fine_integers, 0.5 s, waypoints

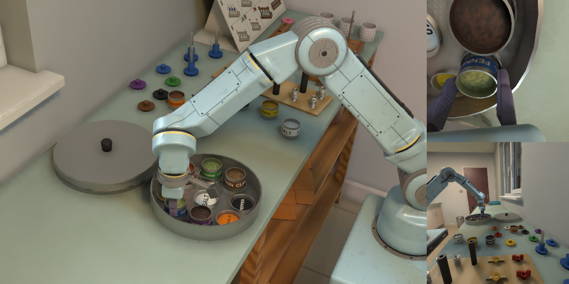R 531 286 42, 0 0 -100, -34 94 0, 53. Camera 77 1107 920, 33 -73 -59, -89 -44 5
53083,28570,4233,5434,-30904,48,5258

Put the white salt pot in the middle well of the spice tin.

51351,21558,9047,4425,-31098,46,5258
